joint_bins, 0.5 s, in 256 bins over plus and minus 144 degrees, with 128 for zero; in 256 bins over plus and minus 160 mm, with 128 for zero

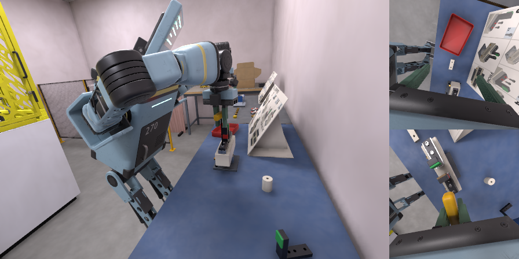R joints 140 27 -97 101 -67 90 -6, 456 -93 218, 0 1 -100, 98 -19 0, 17. L joints 145 56 -89 118 118 -104 -20, 383 252 272, 0 -1 -100, 100 6 0, 110. Torso joints 426. Base. Camera 614 -677 430, -39 85 -35, 92 38 -10

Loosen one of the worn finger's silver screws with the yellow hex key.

133 127 122 128 132 124 180 0 128 128 128 128 128 128 128 255 128 128 128 128
